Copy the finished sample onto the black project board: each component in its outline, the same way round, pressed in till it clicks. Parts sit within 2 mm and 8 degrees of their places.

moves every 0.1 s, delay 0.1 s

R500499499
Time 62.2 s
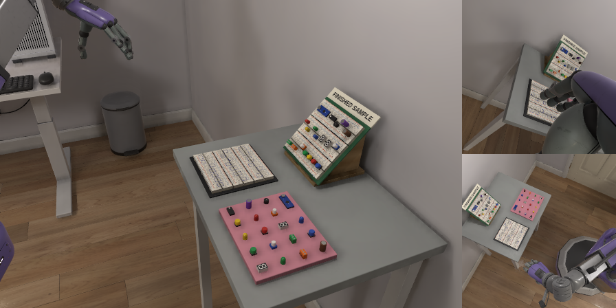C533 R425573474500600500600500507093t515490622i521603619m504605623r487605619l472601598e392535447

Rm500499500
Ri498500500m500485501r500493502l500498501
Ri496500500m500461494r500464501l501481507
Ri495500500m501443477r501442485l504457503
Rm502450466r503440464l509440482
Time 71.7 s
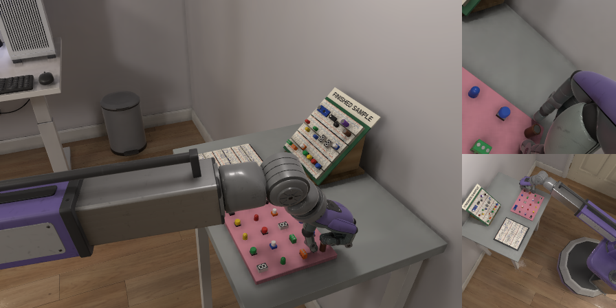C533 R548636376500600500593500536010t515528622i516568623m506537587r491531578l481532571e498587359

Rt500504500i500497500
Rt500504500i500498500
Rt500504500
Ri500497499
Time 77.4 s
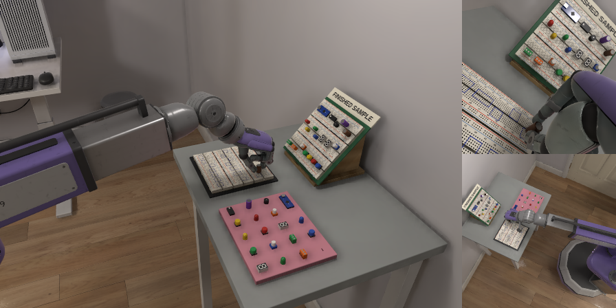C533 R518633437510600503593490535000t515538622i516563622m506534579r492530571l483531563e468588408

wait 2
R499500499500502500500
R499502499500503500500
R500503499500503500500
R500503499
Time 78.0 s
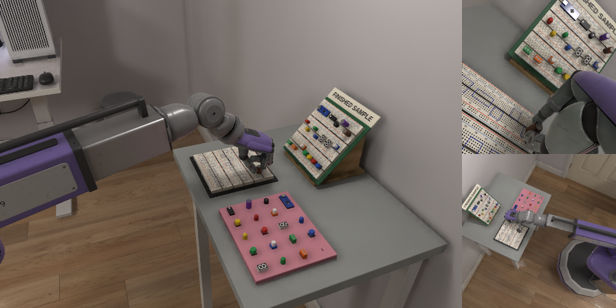C533 R518634437510600503594490533000t515538622i516563622m506534579r492530571l483531563e468588409

hold
hold
hold
R500499499
R500497499
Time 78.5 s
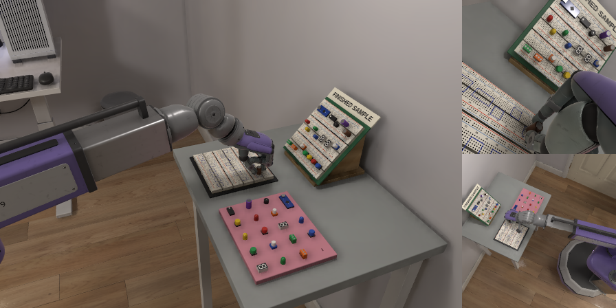C533 R518634437510600503594490532000t515539622i516563622m506534579r492530571l483531563e468589409

hold
R499498499
R499500499
R499502499
hold
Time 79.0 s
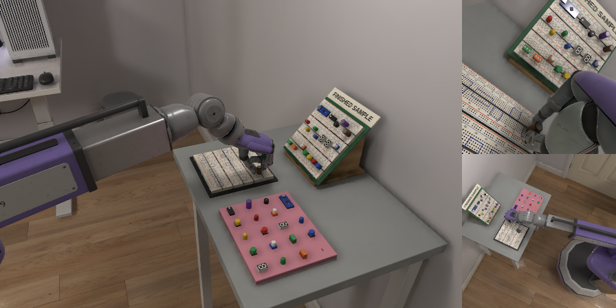C533 R518634437510600502594490532000t515539622i516563622m506534579r492530571l483531563e468589409

hold
hold
R499499499
R499497499
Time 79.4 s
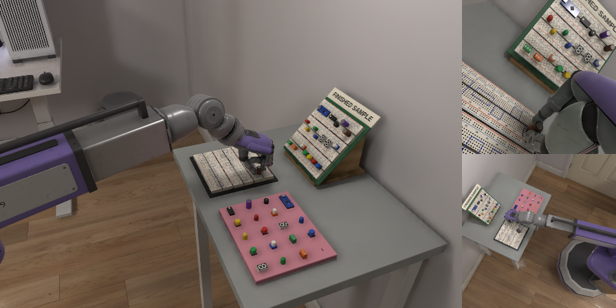C533 R518634437510600503594490532000t515539622i516563622m506534579r492530571l483531563e468589409

hold
hold
R499500499
R499502499
hold
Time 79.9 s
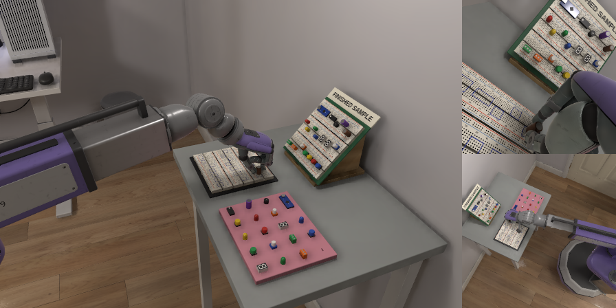C533 R518634437510600502594490532000t515539622i516563622m506534579r492530571l483531563e467589409

hold
hold
R500500499t502508497i501493499
R500501499t502510496i501492498m500499497r500500497l501500498
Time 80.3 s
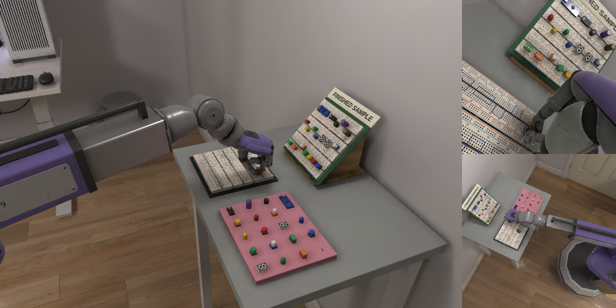C533 R518635437510600502594490532000t515539622i516563622m506534579r492530571l483531563e467589409

R499502499t502511496i501491498m501499496r500499496l501500497
R499502499m501499496r500499496l501500497
Rt501510496m500499496r500499496l501500497
Rm500499496r500500496
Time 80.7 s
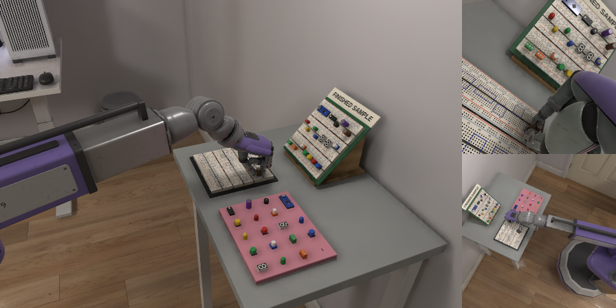C533 R518636437510600502594490532000t516540622i516563622m507533575r492529568l483530560e467590409

hold
Rm500500497r499500497l500501499
hold
Rt501504498i501495499m500500499r500500499
R500499499t500499500i500499500m500500501r501500501l500499501
Ri500501500
Rr500500501
R499499499t500499500i500501500m500500501l501500500
Ri500501500
R499495499t500494500i499505500m500500501r500500501l501500501
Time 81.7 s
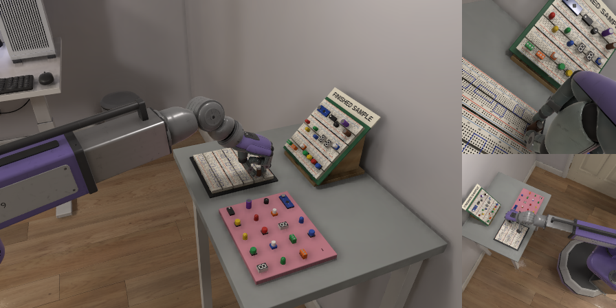C533 R518636437510600502594490532000t515538622i516565623m507533572r493529566l483530558e467590409

R500488499t500489500i499508500m500501503r499500504l500499504
R499480496t500490500i500506500m500500507r499502509l500501508
R498475491500500501500t500493500i500502500m500500508
R496477480i500499500m500501505r499502506
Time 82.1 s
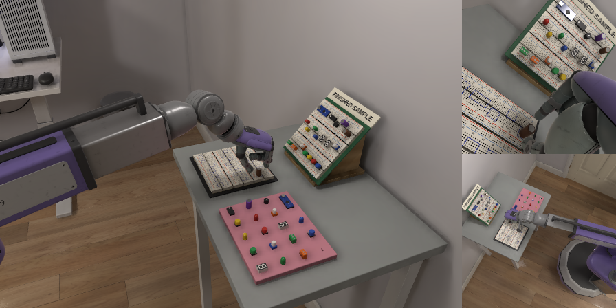C533 R518631436509600502594490532009t515528622i515572623m507533577r492529572l483530563e467587408

R494484465499499502500i500498500m500501503l500501502
R491491453499499502500i500497500m499501503r500501503l500501502
R490496447499499503500i500498500m499501504l500501502
R490498446499499503500l500501504
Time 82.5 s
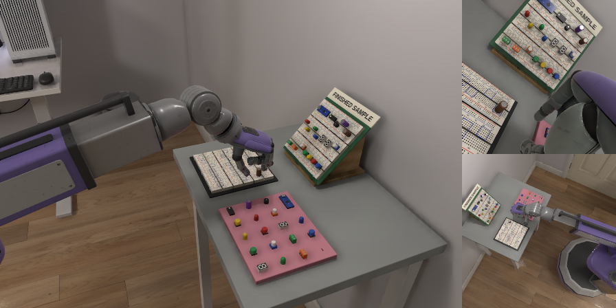C533 R515625421507600502594493533010t515527622i515569623m506534582r491531577l483532567e466581398

R490499446499499503500m500501503
R490500447499499503500m500501502
R490500448499499502500m500502502
R492501453499499502500
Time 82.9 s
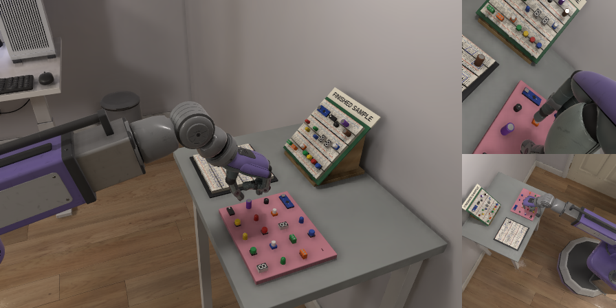C533 R512625400503600501594497535011t515526622i515569623m506535586r492532578l482532570e463580379

R493504459499499502500
R495509468
R496514480499500502500
R498515490
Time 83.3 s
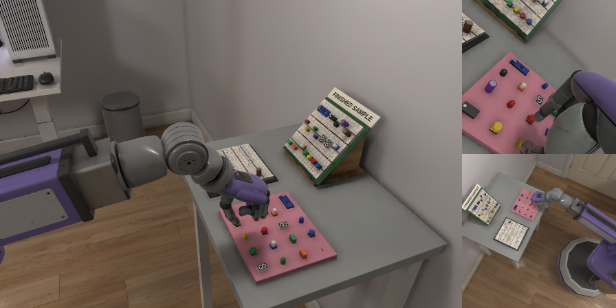C533 R509628385501600500593499536011t515526622i515569623m506537587r492532578l482532570e460581365

R499512496
R499506499
hold
hold
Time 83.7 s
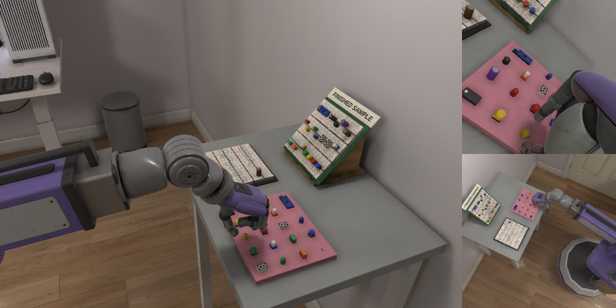C533 R509632384500600500593500536011t515526622i515569623m506537587r492532578l482532570e460585364

R500500499
hold
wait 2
R499502500
R499506500501500500500
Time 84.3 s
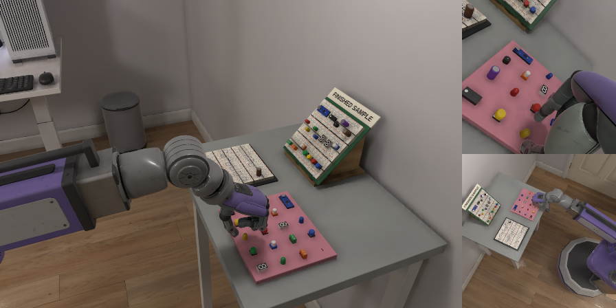C533 R509633383500600499593500536011t515526622i515569623m506537587r492532578l482532570e460585364

R499508500
R500507499
R500504499
R500502499
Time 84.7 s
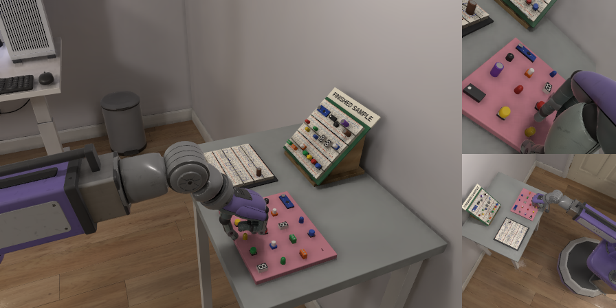C533 R509636384500600500593500536011t515526622i515569623m506537587r492532578l482532570e460588364

hold
Rt500501500i500497499
Rt500504500i501494499
Rt500508500i500496499
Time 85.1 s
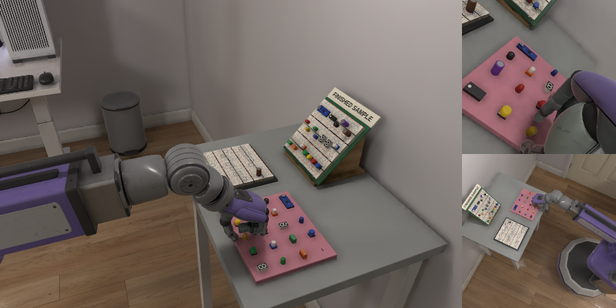C533 R509636384500600500593500536011t515527622i515568623m506537587r492532578l482532570e460588364

Rt500509500i501495499
Rt500503500i500496499
Rt500503500i500497500
Rt500499500i499506501
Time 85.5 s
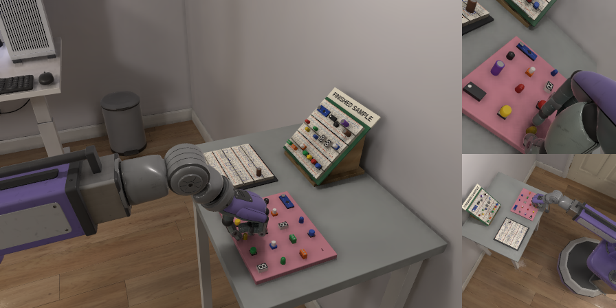C533 R509636384500600500593500536000t515535622i516561621m506537587r492532578l482532570e460588364

Rt501505499i500504501m500499498r500499498l500500499
Rt499500500i500504500m500499500r500500499l500500501
Rt500501501i500498500
Rm500500501
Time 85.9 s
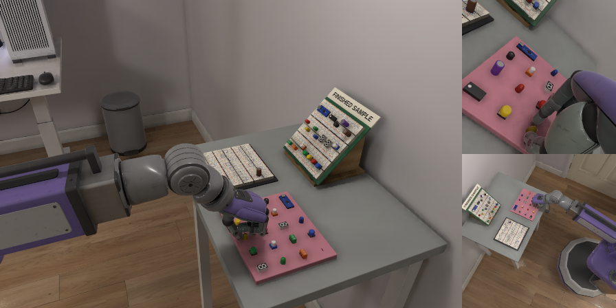C533 R509636384500600500593500536000t516537621i516565623m506536586r492531578l482532569e460588364

Ri500495499
Rt500503499i500501500
Rt501508497i501496499m500500498r500499497l500500499
Rt500500499i500503501m500501500r499500500l500500501
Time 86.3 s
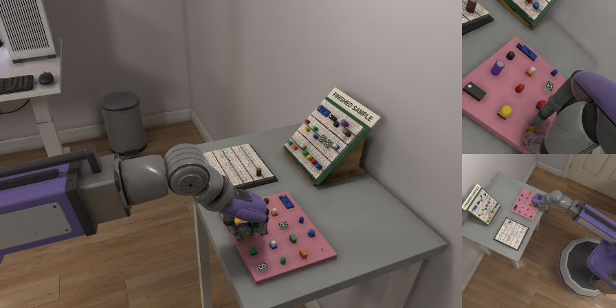C533 R509636384500600500593500536000t515537622i516562622m506536587r492532578l482532570e460588364

Ri500502500
Rt500501499r500499500l500500501
Rt500508498i500496499m500498496r500499496l501500497
Rt501511496i501492498l502499496
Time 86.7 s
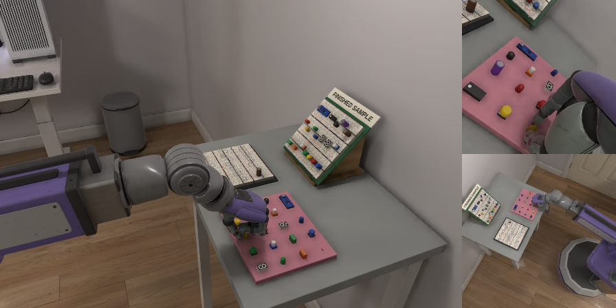C533 R509636384500600500593500536000t515538621i516564622m506537587r491531578l482532570e460588364

Rm500498496r500499496
Rm500498496r500499496l502500496
Ri501494499m500498496r500499496l501499496
Rm501498496r500499496l501499496
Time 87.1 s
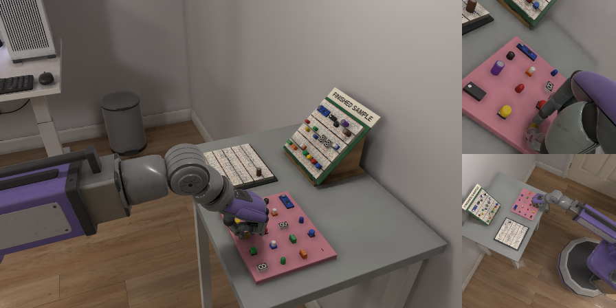C533 R509636384500600500593500536000t516542620i516562622m506535583r491530574l483531565e460588364

Rm501499496r500499496l501499496
Rm500499496r500499496
Rt500507498m500499496r500499496l501500498
Rt500505499i500496499m500499496r500499496l500501498
